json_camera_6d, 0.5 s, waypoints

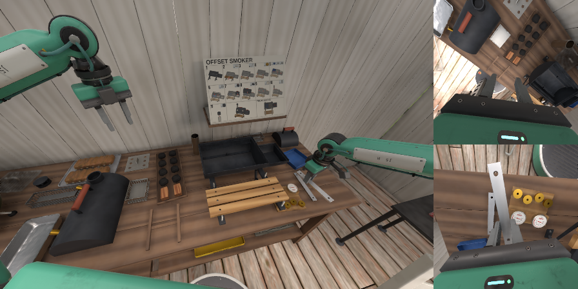R 419 157 659, 1 76 65, -89 30 -34, 21. L -292 -65 436, 0 76 66, 72 -45 52, 42. Base. Head 6 41. Camera 676, 0 -75 -66
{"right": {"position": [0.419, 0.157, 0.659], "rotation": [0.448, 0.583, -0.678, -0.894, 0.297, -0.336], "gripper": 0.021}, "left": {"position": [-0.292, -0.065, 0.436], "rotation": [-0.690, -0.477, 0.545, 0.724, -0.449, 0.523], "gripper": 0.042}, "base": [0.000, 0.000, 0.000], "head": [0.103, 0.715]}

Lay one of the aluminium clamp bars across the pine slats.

{"right": {"position": [0.248, 0.129, 0.563], "rotation": [0.238, 0.624, -0.745, -0.971, 0.150, -0.185], "gripper": 0.001}, "left": {"position": [-0.292, -0.065, 0.436], "rotation": [-0.690, -0.477, 0.545, 0.724, -0.450, 0.523], "gripper": 0.042}, "base": [0.000, 0.000, 0.000], "head": [0.102, 0.716]}
